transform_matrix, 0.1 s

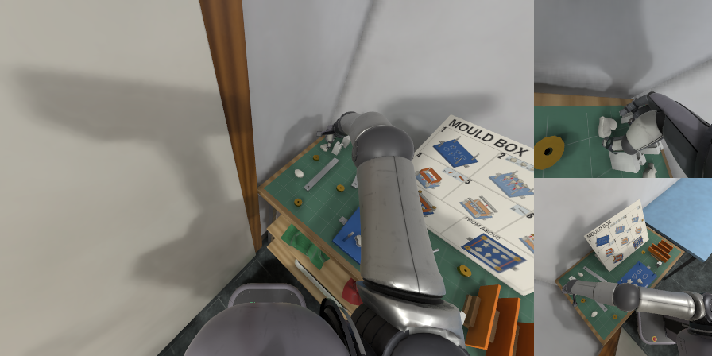R 694 -261 812, 0 0 -100, 100 -9 0, 29, tips 13 10 104, 13 68 105, 5 36 62, -8 34 55. Base. Head 0 54. Camera 124 -1 1349, 58 0 -81, 0 -100 0
matrix: 0.092 0.996 -0.004 0.694 0.996 -0.092 -0.001 -0.261 -0.001 -0.004 -1.000 0.812; gripper: 0.029; thumb: 0.013 0.010 0.104; index: 0.013 0.068 0.105; middle: 0.005 0.036 0.062; ring: -0.008 0.034 0.055
base: 0.000 0.000 0.000
head: -0.001 0.949

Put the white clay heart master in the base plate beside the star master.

matrix: 0.087 0.996 -0.003 0.692 0.996 -0.087 -0.004 -0.262 -0.004 -0.003 -1.000 0.797; gripper: 0.023; thumb: 0.013 0.015 0.104; index: 0.013 0.063 0.105; ring: -0.008 0.034 0.056
